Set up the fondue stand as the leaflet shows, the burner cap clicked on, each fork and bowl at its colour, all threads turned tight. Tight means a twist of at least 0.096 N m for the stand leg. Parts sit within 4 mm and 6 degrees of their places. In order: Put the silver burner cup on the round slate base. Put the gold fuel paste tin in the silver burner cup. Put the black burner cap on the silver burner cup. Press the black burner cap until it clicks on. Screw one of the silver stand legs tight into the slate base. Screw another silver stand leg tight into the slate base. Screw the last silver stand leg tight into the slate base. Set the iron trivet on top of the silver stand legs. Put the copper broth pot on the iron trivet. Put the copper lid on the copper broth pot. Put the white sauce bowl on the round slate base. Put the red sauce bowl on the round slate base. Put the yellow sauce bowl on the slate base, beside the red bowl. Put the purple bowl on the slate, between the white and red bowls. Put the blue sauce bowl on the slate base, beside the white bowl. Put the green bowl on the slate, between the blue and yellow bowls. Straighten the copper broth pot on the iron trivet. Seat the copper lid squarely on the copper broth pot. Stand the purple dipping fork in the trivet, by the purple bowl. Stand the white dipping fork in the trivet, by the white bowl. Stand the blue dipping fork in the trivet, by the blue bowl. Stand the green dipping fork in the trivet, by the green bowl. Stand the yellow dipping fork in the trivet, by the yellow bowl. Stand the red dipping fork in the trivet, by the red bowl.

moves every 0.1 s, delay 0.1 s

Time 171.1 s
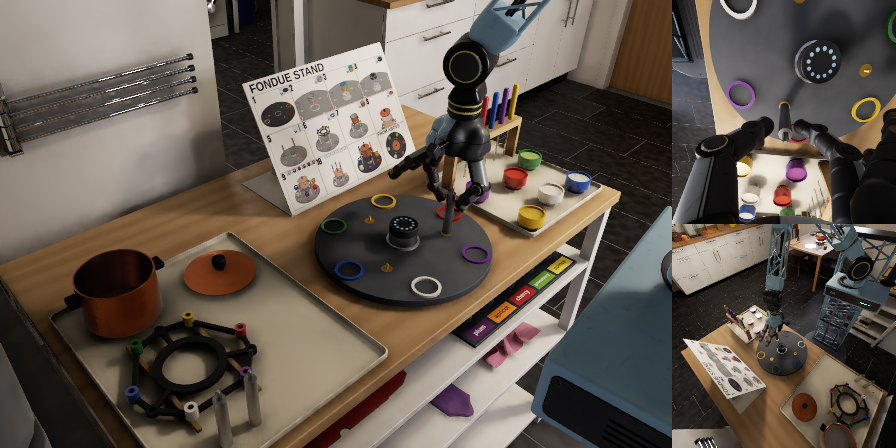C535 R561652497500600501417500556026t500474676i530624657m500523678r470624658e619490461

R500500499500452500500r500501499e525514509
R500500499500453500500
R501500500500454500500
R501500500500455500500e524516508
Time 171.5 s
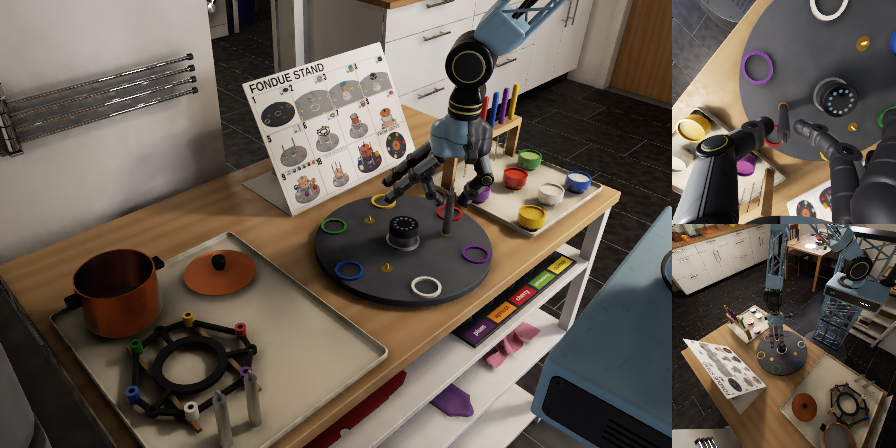C535 R561652497500600500401500486026t500474676i530624657m500523678r470625656e629496464

R501500500500455500500
R501500500501456500500
R500500500501457500500e519515506
R500500500500457500500
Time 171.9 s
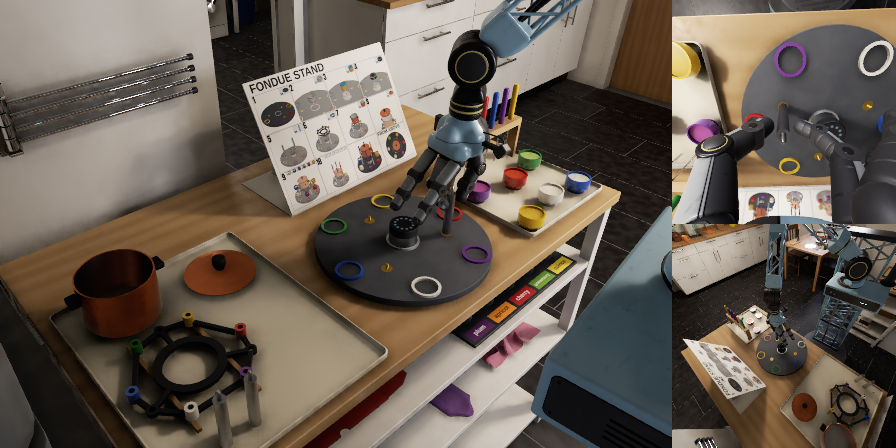C535 R561652496500600500432501427026t500474676i530624657m500523678r470625657e639502467

R502501501500458500500
R501500500500458500500e516515505
R499500499501458500500
R500500501501459500500e515515504
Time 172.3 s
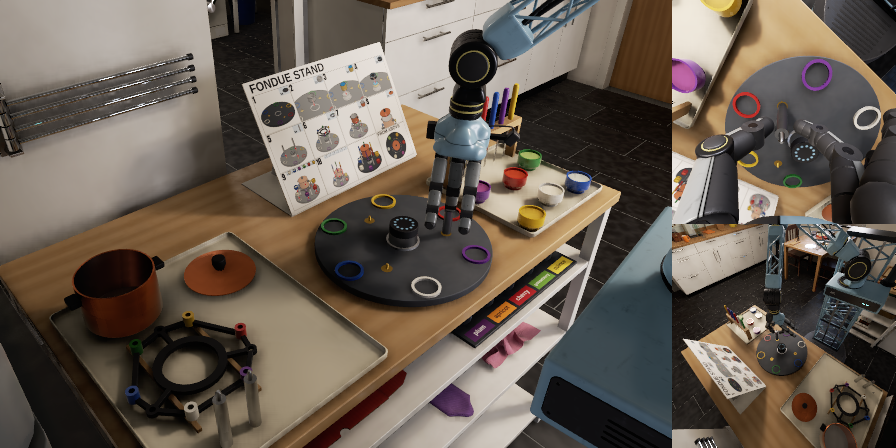C535 R562652497500600500490500401026t500474676i530624657m500523678r470625657e646509469

R500500501500459500500
R500500500500458500500
R500500501501458500500e513514504
R500500500500471500500
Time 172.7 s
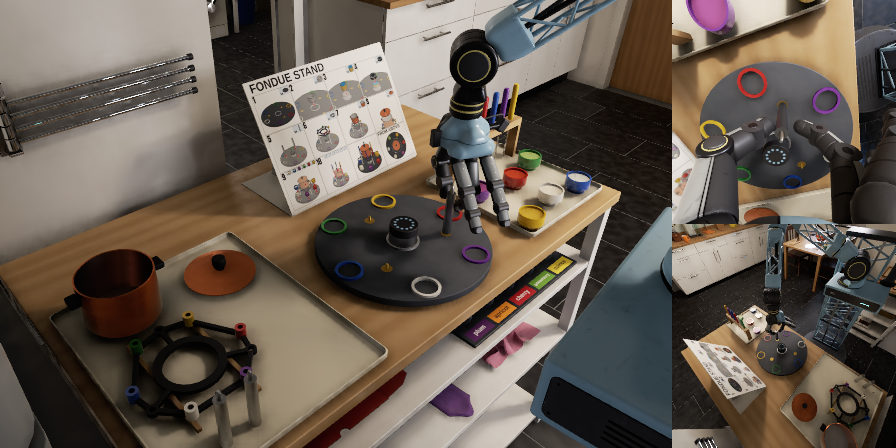C535 R562652497500600500551500414026t500474676i530624657m500523678r470625657e652516471

R500500501500489500500
hold
hold
hold
